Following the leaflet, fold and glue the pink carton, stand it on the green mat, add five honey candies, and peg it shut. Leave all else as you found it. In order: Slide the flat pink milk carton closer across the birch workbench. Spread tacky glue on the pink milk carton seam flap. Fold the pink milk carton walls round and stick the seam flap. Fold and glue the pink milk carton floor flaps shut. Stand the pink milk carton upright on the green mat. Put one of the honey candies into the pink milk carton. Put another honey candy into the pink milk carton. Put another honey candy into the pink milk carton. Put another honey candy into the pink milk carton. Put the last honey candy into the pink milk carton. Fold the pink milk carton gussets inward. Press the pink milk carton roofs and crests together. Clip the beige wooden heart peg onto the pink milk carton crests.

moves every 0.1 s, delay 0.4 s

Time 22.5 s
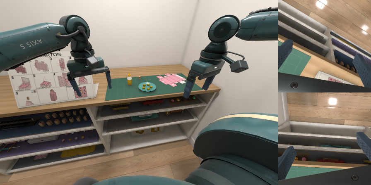C536 R557557328500600500411500454110e610498274 L452557331501600500412500452110e410519271

hold
R500497500 L500497500
R500490500e500491500 L500490500e500491500
R500481500e500482500 L500481500e500482500
R500475500e500477500 L500475500e500476500
R500474500e500477500 L500475500e501476500
R500476500e500477500 L500476500e501477500
R500482500e500478500 L500481500e499479500
R500490500e500484501 L500490500e498486500
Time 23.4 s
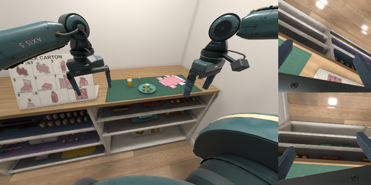C536 R557556328500600500411500454110e610499274 L452556331501600500412500452110e410520271

hold
hold
hold
hold
hold
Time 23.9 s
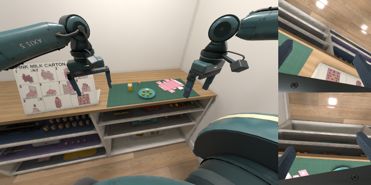C536 R558557328500600500411500454110e610498275 L452557331501600500412500452110e410519271

R500500500 B506499493
B519498477
B533496459
B542495448
B542495449
B533496460
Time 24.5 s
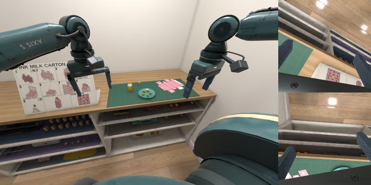C536 R557556328500600500411500454110e610498275 L452557331501600500412501452110e410519271

B517498479
hold
hold
hold
hold
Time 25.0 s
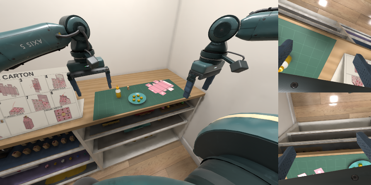C536 R558557328500600500411500454110e610498274 L452557331501600500412500452110e410519270

hold
hold
R495504519505489508460
R490508539510478515500
R487511549513472518500
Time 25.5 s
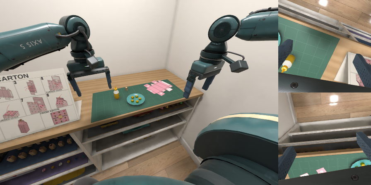C536 R557557328500600500411500454110e610498274 L452557331501600500412500452110e410519271

R486511551515472518500
R485512554518472516500
R485514557520472513500
R485516558522473510500
R485518559524474507500
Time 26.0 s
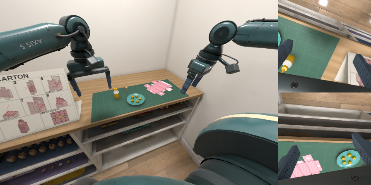C536 R554559340482598509426492433090e615510281 L452557331501600500412500452110e410519271

R486519559525476504500
R487521560525478501500
R488522559524480497500
R488523558524482494500
R488524558524483492500
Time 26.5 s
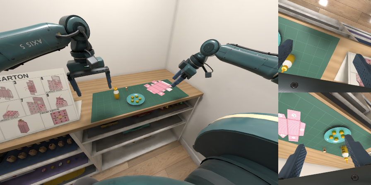C536 R546566370452585524469509405070e615534296 L452557331501600500412500452110e410519271

R488526557524484489500
R489528556523485486500
R490529556522486484500
R490530555521487482500
R491528551519488482500
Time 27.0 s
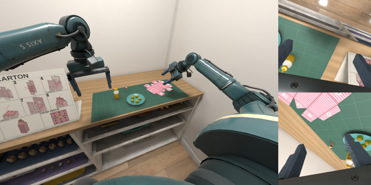C536 R539578400444573539505549413070e600560313 L452557331501600500412500452110e410519271

R495518532512493487500
R499507512
R502500502
hold
R501501501 L500501502501498499460
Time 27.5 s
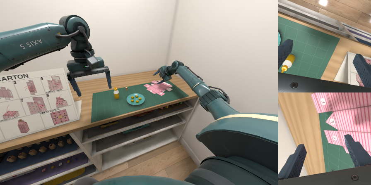C536 R533592428452570552541571443070e576566327 L452557331501600500412500452110e410519271

R500508502500500501500 L500507509506487495460
R498516503 L501513517512474490460
R498520502500500501500 L500516521515467487466
R499517499 L500516522516466486500
R506510489500503500500 L500516522515467484500
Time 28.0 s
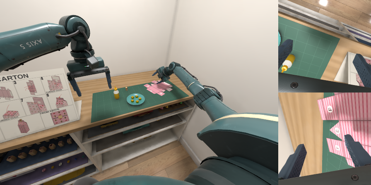C536 R533594432455571554546571446070e573566329 L452557331501600500413501452109e410519271

R510503478500505500500 L500516522514468482500
R513501471500506500500 L500516522513469479500
R513501470500506500500 L500516521512470477500
R512501471499506500500e537495477 L500517521511472476500
R512500471499505501500 L500517521510473474500
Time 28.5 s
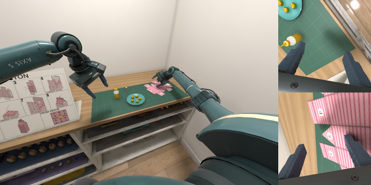C536 R533602431454570555544572446070e574569327 L452565341515595529453533418066e400526266

R512500471500505501500 L500517521510474472500
R512500471500506500500 L499517521509476470500
R512500471500506500500 L499517521508478468500
R512500471499505500500 L499518521508480467500
R513500471499505500500 L500519520507482466500
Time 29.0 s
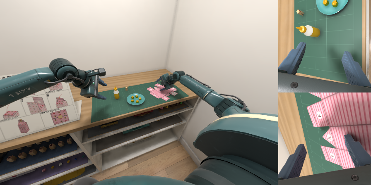C536 R539602416460570560538572441070e593569315 L452574352527577559517556419066e392539261

R513500471500506500500 L499519519507484465500
R512500471500506500500 L499519519507485464500
R510498472500505501460 L499520520506487466500
R505489478501503501460 L503522524504491475500
R500481484504501502461 L507522526503495485500
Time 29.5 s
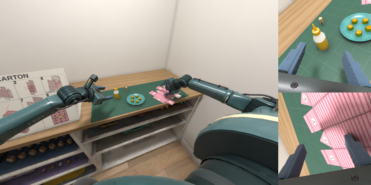C536 R546602400467570563532571437070e608558305 L452583363536548580573539444066e391561257

R496486483507501503500 L506514518
R494496477510500504500
R492500473511500505500 L500499501
R492501472511500505500
R492502471512500506500
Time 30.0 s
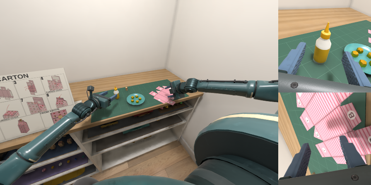C536 R550598388471568568526574438048e614535299 L453594375537522590593500462066e404583256

R492502469513500506500
R491501468514500506500
R490504467516500506500
R488510464520500508500
R488517466523499510500
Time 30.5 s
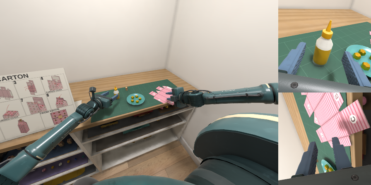C536 R546597374467550580519586453027e616530293 L453595376536521591593500463066e405583257

R489526475523499510500
R493526486519500508500
R496515494511500505500
R499504498
hold
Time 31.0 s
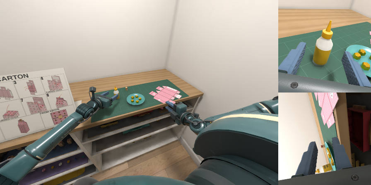C536 R541603356461514591504599487027e614546298 L453595376536521591593500463066e405583257

hold
R505482511493496494500
R510465521486492489540
R513462532482490487540
R513471539481489487537
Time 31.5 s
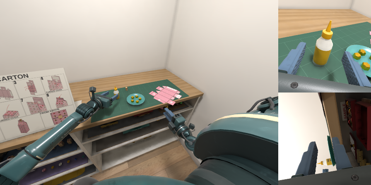C536 R540608353461498592498600501027e612554300 L453595376536521591593500463066e405583257

R515480548481489487500
R516486551482489487500
R511492543486491490500
R505497532489493494500
R503501526492495495500
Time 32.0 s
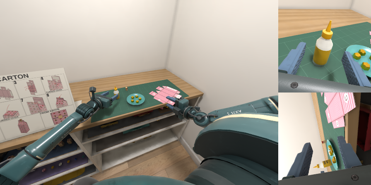C536 R544595365452526584516597479051e617530291 L453595376536521591593500463066e405583257

R503501526493495495500
R501503527493495495500e484496525
R499506527494496496500e483500526
R498508527494496496500
R498509527494496496500
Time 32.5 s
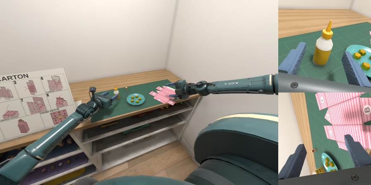C536 R549591386447552567536585462070e614524295 L453595376536521591593500463066e405583257

R497511528494496496500e476503529
R496514529494496497500e469501532
R495516526495497497500e468502530
R496517516497498498500e477506521
R499514507e490508510
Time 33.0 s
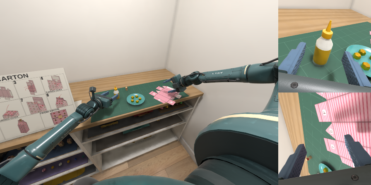C536 R549594400447564555546577455070e605525309 L453595376536521591593500463066e405583257

R501508502e498506503
Re499501501
hold
R500502499
hold
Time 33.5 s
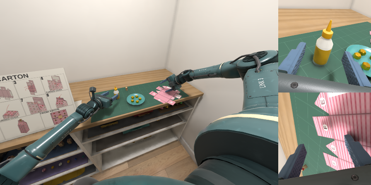C536 R547602411447570548551571452070e592527321 L453595376536521591593500463066e406583257

hold
R505502492500506500500
R510502484500511500500
R513503478499514500500
R513503478499515500500
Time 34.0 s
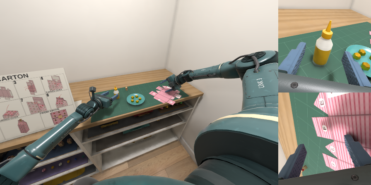C536 R547602411447570548551572452069e592527321 L453595376536521591593500463066e405583257

R513503478499515500500
R514503478499515500500
R514503477499515500500
R513501478499515500460
R509492483501510500460
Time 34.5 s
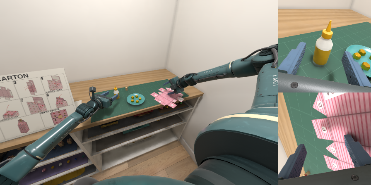C536 R552602403458570558540572443069e597520316 L453595376537521591593500463066e405583257

R502484487503504501461
R493486477508501504500
R485495464514500506500
R479502454518500507500e539536471
R476504452519500508500e528536479
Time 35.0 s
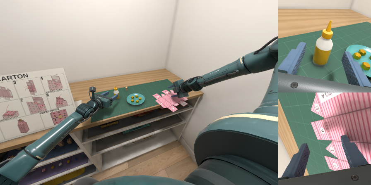C536 R558600393471569567526573436053e597510310 L453595376536521591593500463066e405583257

R475504451520500508500e517533490
R476505452520500508500
R480508459520500509500
R484515467520500509500
R489523478520500508500
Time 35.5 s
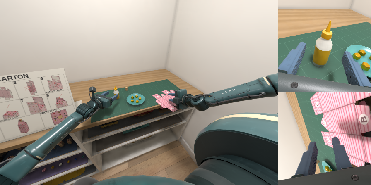C536 R549598373465545582517589458028e611519298 L453595376537521591593500463066e405583257

R492528485519500508500
R496520492513500505500
hold
hold
R500500501
